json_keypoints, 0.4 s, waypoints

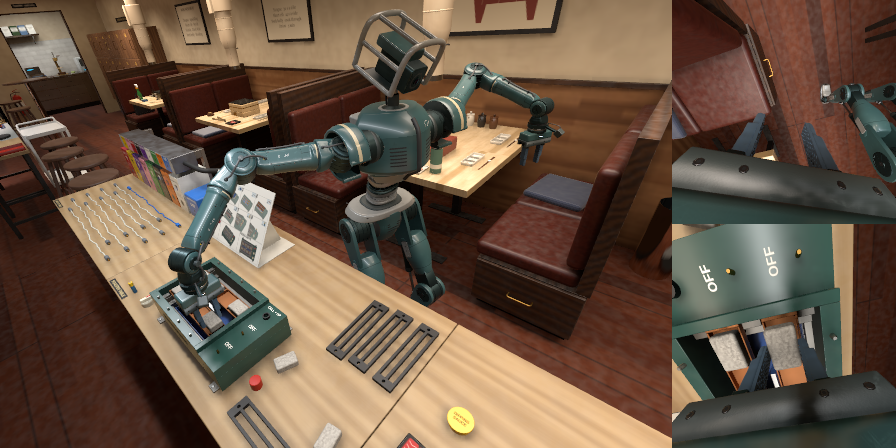R 138 -758 116, 0 0 -100, 26 -97 0, 39. L 222 536 240, -1 1 -100, -26 -97 0, 52. Base. Camera 914 -737 814, -74 40 -54, 52 85 -9
{"right": {"points": [137.8, -758.5, 236.3, 130.1, -729.7, 116.3, 145.3, -786.8, 116.2]}, "left": {"points": [222.9, 535.4, 359.6, 213.0, 501.3, 239.5, 231.5, 570.9, 239.8]}, "base": [0.0, 0.0, 0.000]}

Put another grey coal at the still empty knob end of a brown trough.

{"right": {"points": [137.7, -758.2, 220.3, 131.2, -733.6, 100.3, 144.3, -782.9, 100.3]}, "left": {"points": [221.8, 536.7, 359.0, 213.2, 501.4, 239.1, 231.3, 571.1, 238.9]}, "base": [0.5, 0.3, 0.000]}
